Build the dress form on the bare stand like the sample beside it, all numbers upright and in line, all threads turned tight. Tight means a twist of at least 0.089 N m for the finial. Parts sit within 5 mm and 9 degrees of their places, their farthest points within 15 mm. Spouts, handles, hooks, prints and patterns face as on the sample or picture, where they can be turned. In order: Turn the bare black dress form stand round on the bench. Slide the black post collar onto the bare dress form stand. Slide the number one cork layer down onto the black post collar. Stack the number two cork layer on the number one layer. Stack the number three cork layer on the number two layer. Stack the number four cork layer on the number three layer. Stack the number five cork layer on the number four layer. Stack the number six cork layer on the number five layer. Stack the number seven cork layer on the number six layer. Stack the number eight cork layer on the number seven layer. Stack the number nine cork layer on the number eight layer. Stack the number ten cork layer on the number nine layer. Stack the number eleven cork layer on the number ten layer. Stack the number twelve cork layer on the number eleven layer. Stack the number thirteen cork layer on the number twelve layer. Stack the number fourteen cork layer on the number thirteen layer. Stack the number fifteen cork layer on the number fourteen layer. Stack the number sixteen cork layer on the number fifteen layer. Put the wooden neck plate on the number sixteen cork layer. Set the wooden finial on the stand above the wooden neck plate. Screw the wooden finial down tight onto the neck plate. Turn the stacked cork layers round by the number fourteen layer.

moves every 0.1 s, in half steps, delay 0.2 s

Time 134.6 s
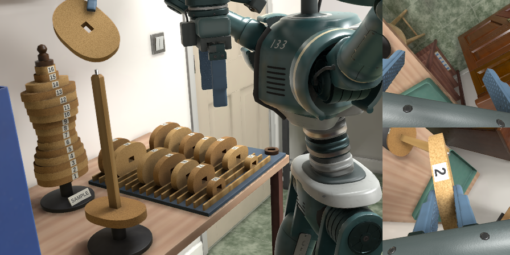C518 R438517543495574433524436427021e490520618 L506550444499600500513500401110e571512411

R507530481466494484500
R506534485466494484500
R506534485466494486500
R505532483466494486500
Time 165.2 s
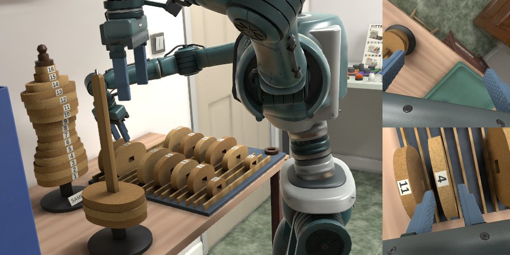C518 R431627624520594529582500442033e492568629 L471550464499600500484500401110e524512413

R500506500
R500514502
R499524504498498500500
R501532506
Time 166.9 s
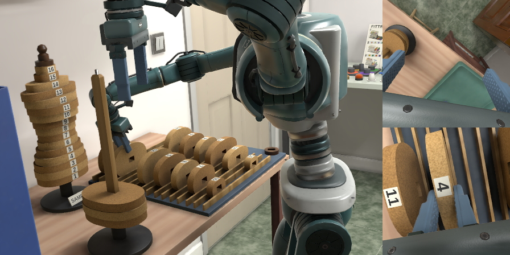C518 R432638626520594528582500443021e493573629 L471550464499600500484500401110e524512413

R500496498498502500500
R500488498
R500472498494504499500
R503454496490506498500e500474512
R506438491484510497500
R510428487478514499500
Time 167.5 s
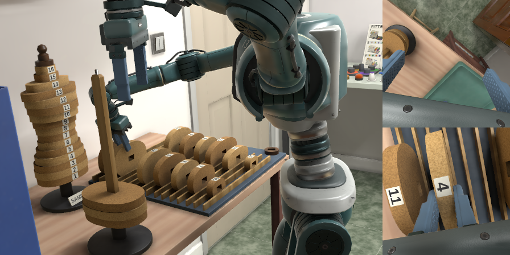C518 R432633626520595524581498441021e493570631 L471550464499600500484500401110e524512413

R511426483473516504500
R515430482471518505500
R520438477468518507500
R520444475468518509500
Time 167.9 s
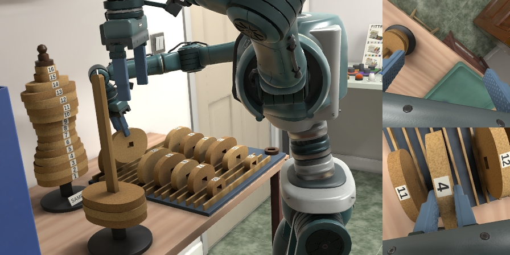C518 R435618623521598505574487434021e497565637 L471550464499600500484500401110e524512413

R522448473468518509500
R522446473468518509500e542494541
R521444469467518507500
R520438461467518507500
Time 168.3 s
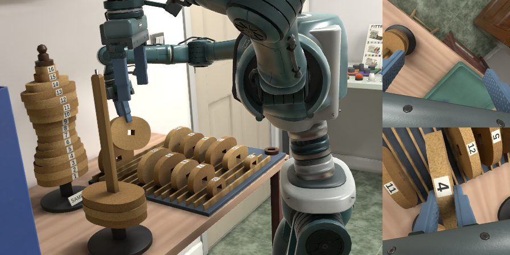C518 R439607617513597480567476429021e505564646 L471550464499600500484500401110e524513413

R520434451467518503500
R520426440467520501500
R519422432466520499500
R520418424466520497500
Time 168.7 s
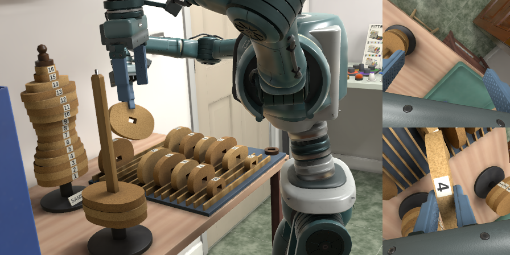C518 R444593608507590456558461428021e511564651 L471550464499600500484500401110e524513413

R519414420466520495500e509490507
R519412420466520495500
R516412422466520495500
R516414422466520495500
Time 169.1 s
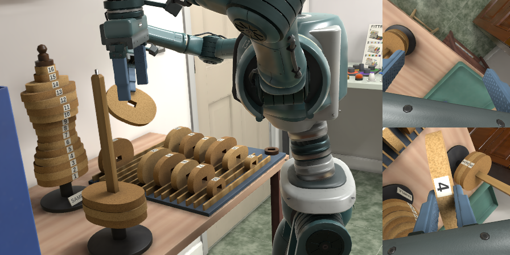C518 R448577594502578438547444432021e513562653 L471550464499600500484500401110e524512413

R517412420466520495500
R518410422466520495500
R516410422466520495500
R514414423466520497500
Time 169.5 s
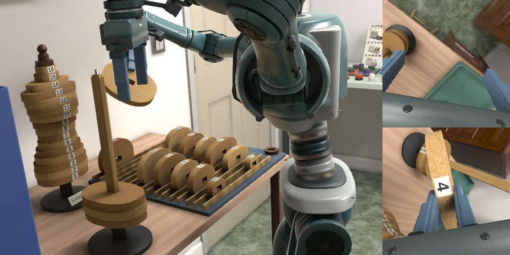C518 R453557575494559420534425443021e513562653 L471550464499600500484500401110e524512413

R510422423466518495500e491494494
R502434423467516493500e485498490
R492452424467512489500e475506480
R480470424468510487500e468512473
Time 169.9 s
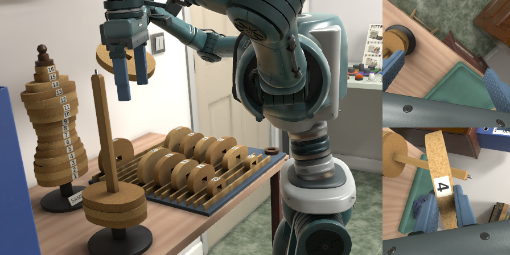C518 R455540559486539409523412458021e510561651 L471550464499600500484500401110e524512413

R470486422468508485500
R462498421468506485500
R461508427468504485500
R464518436470504485500
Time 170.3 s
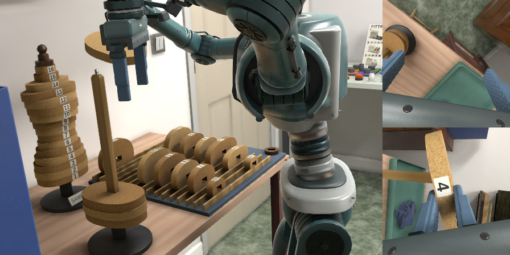C518 R450536543484519403511403479021e503565644 L471550464499600500484500401110e524513413

R470522449476504488500
R478522462481504491500
R486518475487504494500
R494516489492504497500
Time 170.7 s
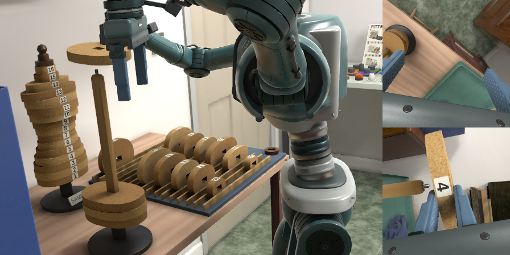C518 R444540532483503402502400496021e498574636 L471550464499600500484500401110e524513413

R499512496496502499500
R500506500
hold
hold
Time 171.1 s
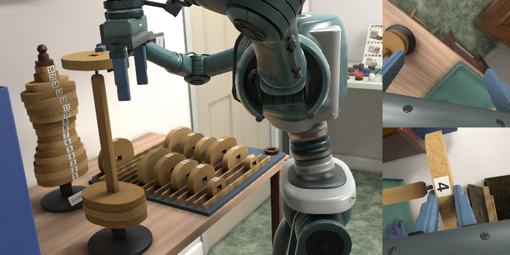C518 R443543530481500402500400500021e498577635 L471550464499600500484500401110e524513413

hold
R500500502
R501504504
R501508504
R504510503500498500500
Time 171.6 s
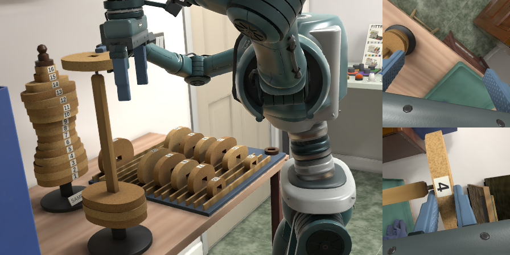C518 R443543530481500402500400500021e499577635 L471550464499600500484500401110e524513413

R502510502
R500510500
R500512500
R500512500
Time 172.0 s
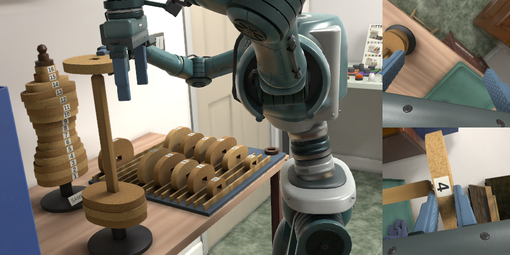C518 R443545531482500402500400500021e499579635 L471550464499600500484500401110e524513413

R500510500
R500510500
R502510498
R502512500
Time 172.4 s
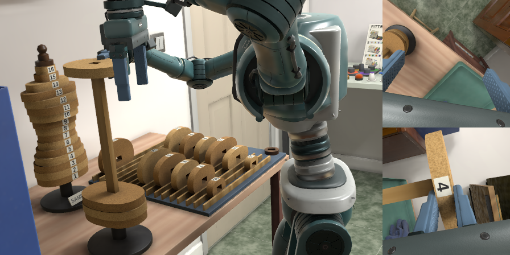C518 R443547531482500402500400500021e500580635 L471550464499600500484500401110e524513413

R500510500e504502503
R500510500e504502503
R500508500e504502503
hold
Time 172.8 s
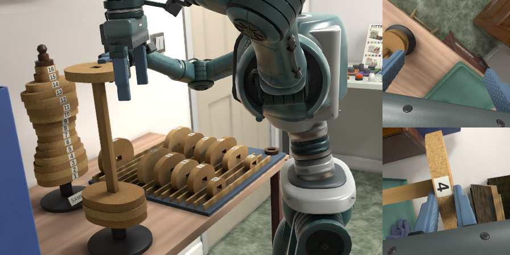C518 R443550531482500402500400500021e501581635 L471550464499600500484500401110e524512413

hold
hold
R500510500
R500524500
R500550500
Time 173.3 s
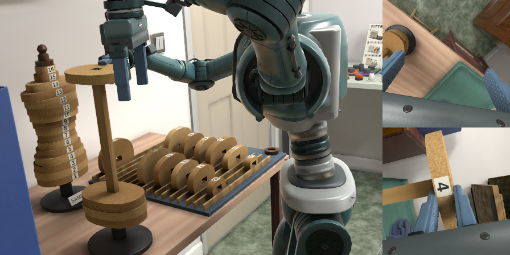C518 R443552531482500402500400500021e501582635 L471550464499600500484500401110e524512413

R502570498
R502586498
R502592500
R502596500
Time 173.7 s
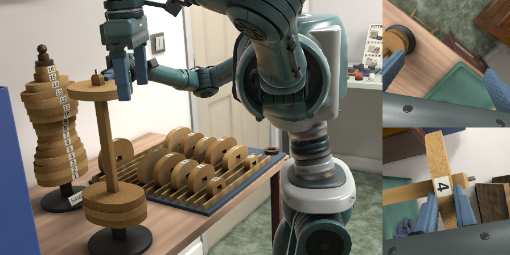C518 R443566531481500402500400500021e505590634 L471550464499600500484500401110e524512413

R502596498e528548486
R502594498e527544484
R502594498500498500500e527542480
R504594499e528542476
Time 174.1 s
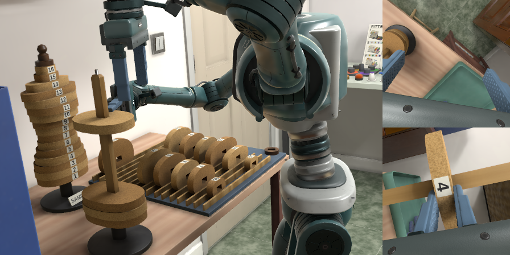C518 R443586531481500402500400500021e511601631 L471550464499600500484500401110e524513413

R504594499e526540476
R504588499
R506578499
R506562499
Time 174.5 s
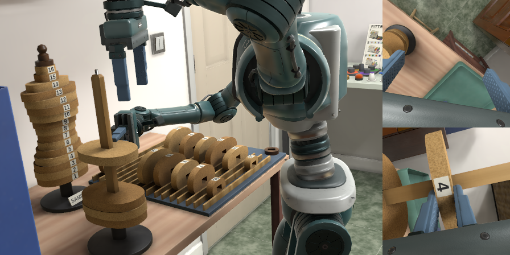C518 R443605531481499402500400501021e517609626 L471550464499600500484500401110e524513413

R506550499
R506534499
R506520499
R506510499
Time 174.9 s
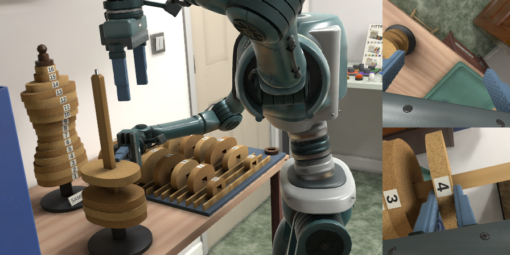C518 R442613531480499402500400501021e520614622 L471550464499600500484500401110e524513413

hold
hold
R500500500500500500500
hold
hold
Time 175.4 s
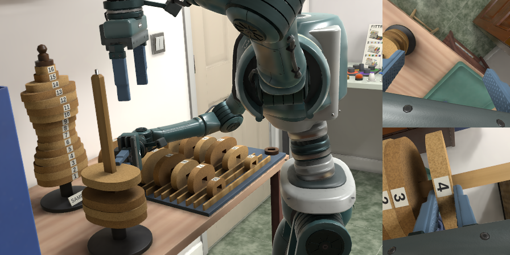C518 R442615531480499402500400501021e520614622 L471550464499600500484500401110e524513413

hold
R502496500500500500512
hold
hold
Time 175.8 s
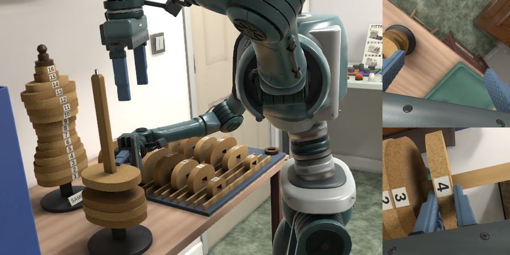C518 R443615531480499402500400501024e520614622 L471550464499600500484500401110e524513413

hold
hold
R498500500
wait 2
R503500505500498500500
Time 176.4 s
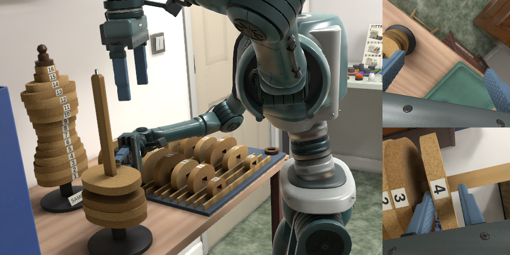C518 R443615531480499402500400501033e520614622 L471550464499600500484500401110e524512413

R506502511500496500500
R509502522
R509500534
R511492544502498498500
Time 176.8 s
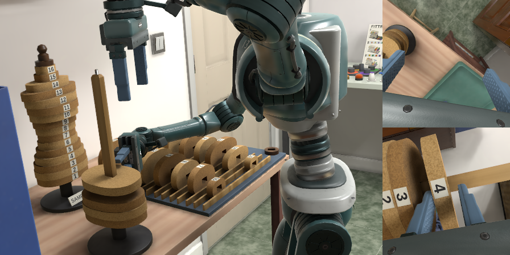C518 R444615534482500402500400500033e520614623 L471550464499600500484500401110e524513413

R512484551504496499500
R513482547508494499500
R512486538514488500500
R510490526520484501500
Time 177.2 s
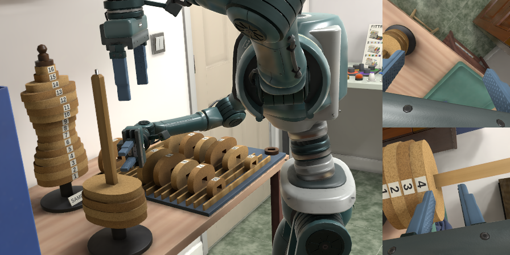C518 R446613543484503401500400497033e523611630 L471550464499600500484500401110e524513413

R508494515524480500500
R507502507527476498500
R507510505531476499500
R508514501531476499500e453456501
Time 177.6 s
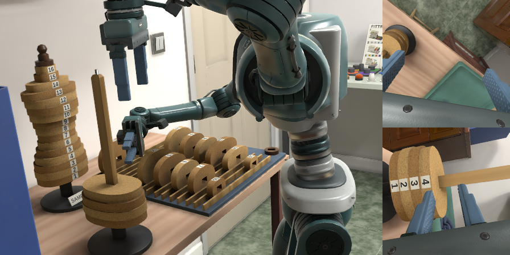C518 R448611546498519402501402481033e517603634 L471550464499600500484500401110e524513413

R508514501531474499500
R506514503531474499500
R506514503530474501500
R505512505530474501500
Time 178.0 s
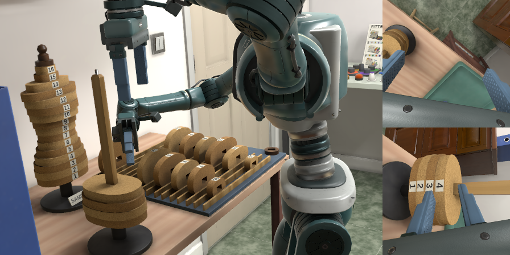C518 R449614547515540410506408460033e508595633 L471550464499600500484500401110e524512413

R505512509530476501500
R504514513532476503500
R502514514532474503500
R501512516530474503500
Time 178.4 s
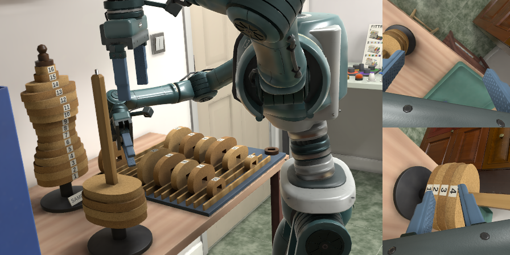C518 R450617548529559425517419443033e500588629 L471550464499600500484500401110e524512413

R501512518530476503500
R501512520530476505500
R499512520530474505500
R499512520530474505500
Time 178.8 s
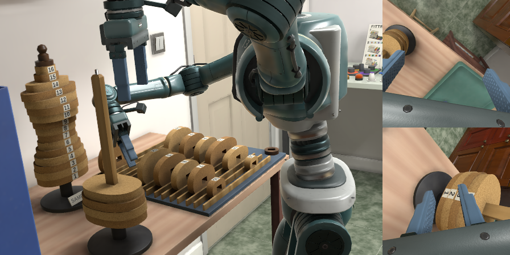C518 R450620553539576448532436430033e493582623 L471550464499600500484500401110e524512413

R499510520532474505500
R500510526532476505500
R503508531530476505500
R511506544530474505500
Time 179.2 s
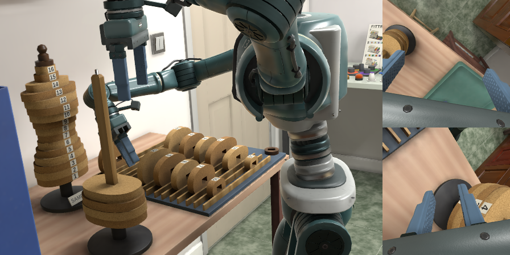C518 R450623557543586474547454425033e488576617 L471550464499600500484500401110e524512413

R520504556530474505500e496472512
R529500571530476505500e501456533
R536498583529476507500e509446548
R540498591529476507500e516446553
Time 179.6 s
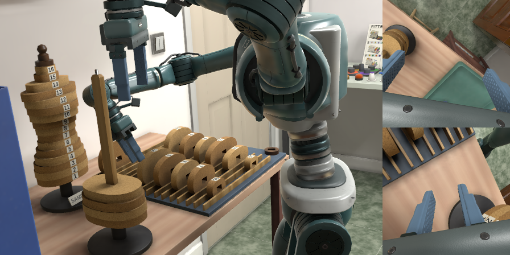C518 R454623568542591498560470426033e487570619 L471550464499600500484500401110e524512413

R542500594529476507500e518446550
R539508585530476505500e518458539
R533516574528476504500e516478529
R525524557524480502500
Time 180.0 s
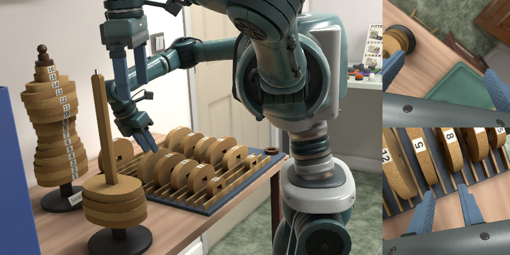C518 R462624587535590524574489433033e491559629 L471550464499600500484500401110e524512413

R518526541520486501500
R512524524514490502500
R506516511508494501500
R503510505
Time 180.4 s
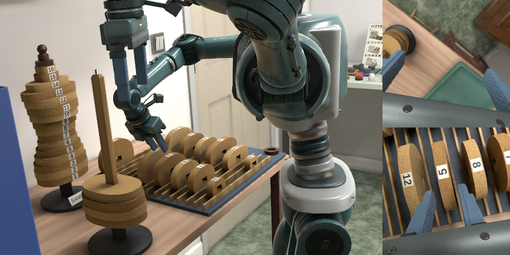C518 R466629596530586541581500441033e492559632 L471550464499600500484500401110e524512413

hold
hold
hold
R500504500
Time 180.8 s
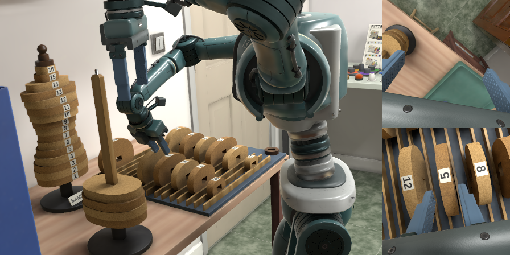C518 R466630597529586542582500442033e492560632 L471550464499600500484500401110e524512413

R502512500500502500500
R504524503500504502500
R507534507498504502500
R508538511
R508536511
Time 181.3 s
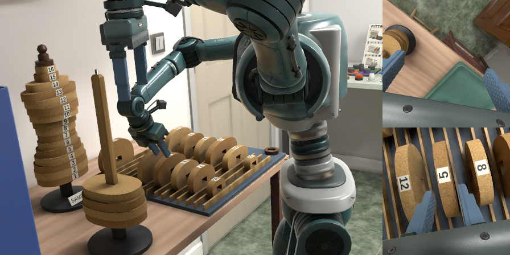C518 R467635597530586541580501441033e493562632 L471550464499600500484500401110e524512413

R507528509
R505518505
R502508502
hold
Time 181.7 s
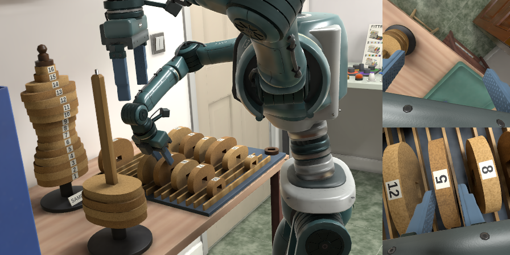C518 R468641599530587540580500440033e494565633 L471550464499600500484500401110e524512413

hold
hold
R500500500500500500467
hold
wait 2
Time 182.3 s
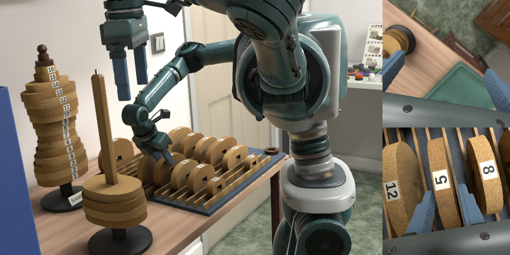C518 R468641599530587540580500440024e494565633 L471550464499600500484500401110e524512413

hold
hold
R500496500
R500486500500500502500
R498470500499496506500
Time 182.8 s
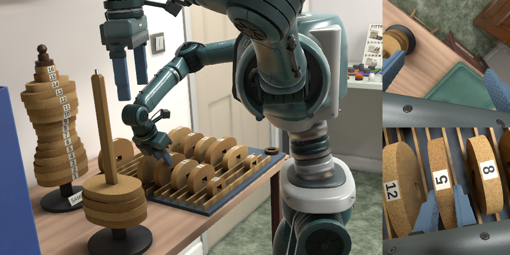C518 R468641599530587540580500441021e494565633 L471550464499600500484500401110e524512413

R496452497498492510500e506464515
R496432489498490514500
R493416481497486520500
R493410468494484525500
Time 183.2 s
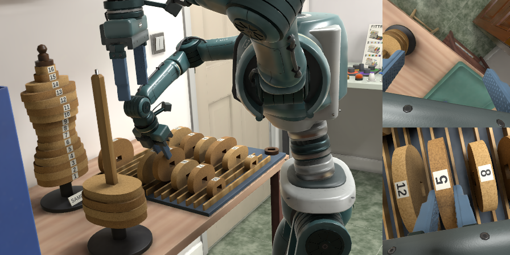C518 R468632599522589540583505444021e495559636 L471550464499600500484500401110e524512413

R495408457492482527500
R494410446491480529500
R493414440493478531500
R492416436493478533500e494450485
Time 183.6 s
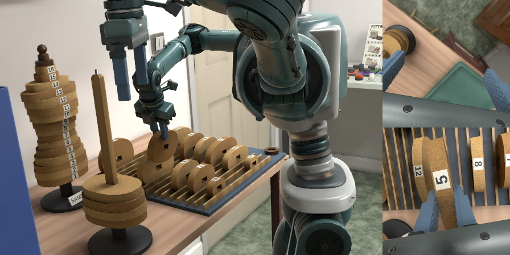C518 R467613590499593537587519455021e497550638 L471550464499600500484500401110e524512413

R492414436491478533500e495448481
R490412438491480531500
R487412441493480531500
R480412446493478533500
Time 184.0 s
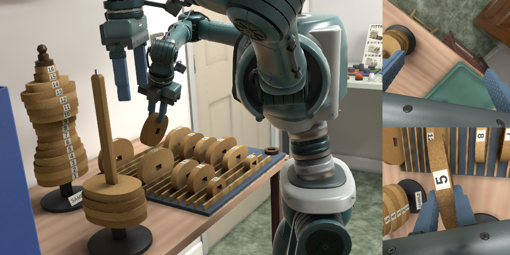C518 R466595577472591529587537467021e496539635 L471550464499600500484500401110e524512413

R473410451493478533500
R469410455495478534500
R464408458495478534500
R462408460495478534500e511462492
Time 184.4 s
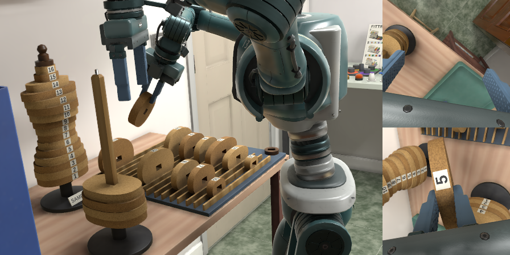C518 R460574565444581517579558479021e496531632 L471550464499600500484500401110e524512413

R462406462495480534500e513462494
R464406460495480534500
R466408458495478534500
R468416458495478534500
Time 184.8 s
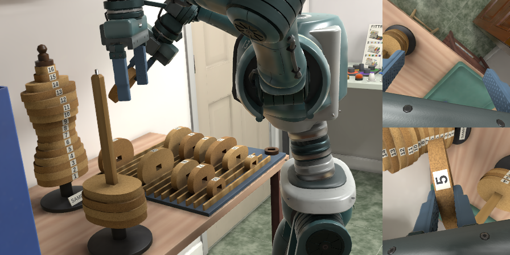C518 R454557558427568505567573486021e498524630 L471550464499600500484500401110e524513413

R472426457495478534500
R479442454497476534500
R486458449497476532500
R492474448497476532500
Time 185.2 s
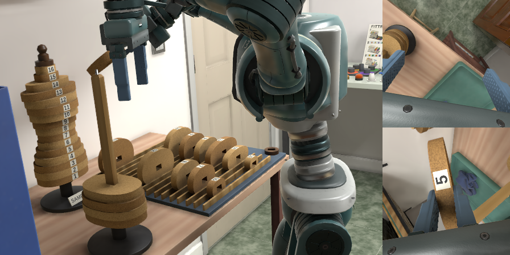C518 R448540547412547488548588494021e499522629 L471550464499600500484500401110e524513413

R496486447499476532500
R501494445499474532500e489512492
R503494446499474530500
R502500450499476530500
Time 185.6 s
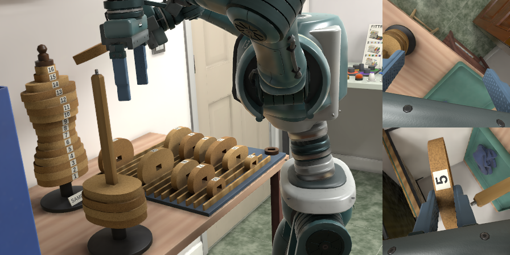C518 R448537536408526471527596500021e497524628 L471550464499600500484500401110e524512413

R501510458497478530500
R501520466498478528500
R504524476499482522500
R504522485497488516500
